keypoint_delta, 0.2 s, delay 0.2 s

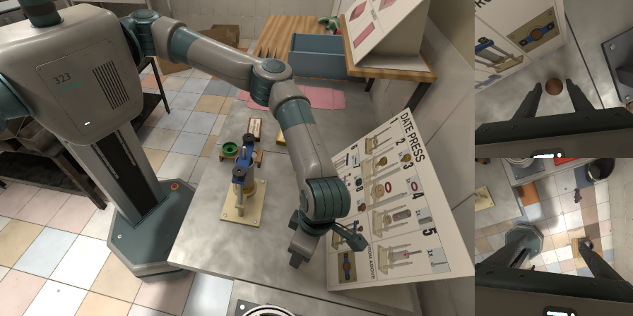R -356 231 37, 0 100 0, -61 0 -80, 128. L 143 625 222, 0 100 0, -54 0 -84, 60. Base. Camera 1473, -2 75 66, 100 3 0

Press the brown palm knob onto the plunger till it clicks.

R500500500500500500500500500 L500503500516501525484500475 B500500500
